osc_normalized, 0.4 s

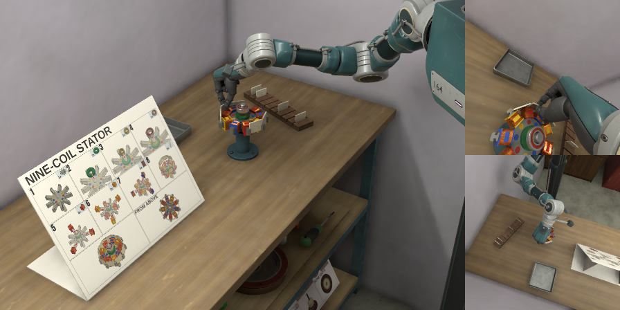R 427 -522 944, 3 -7 -100, 47 -88 7, 0, tips 16 39 124, 17 52 126, 6 45 64, -10 42 58, -22 41 52. Base. Camera 895 1049 1858, -25 -80 -55, -95 30 -1

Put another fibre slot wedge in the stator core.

[0.001, 0.003, -0.034, 0.000, 0.000, 0.000, 1.00, 0.000, 0.000, 0.000, 0.000, 0.000, 0.000, 0.000, 0.000, 0.000, 0.000, 0.000, 0.000, 0.000, 0.000, 0.000, 0.000, 0.000, 0.000]
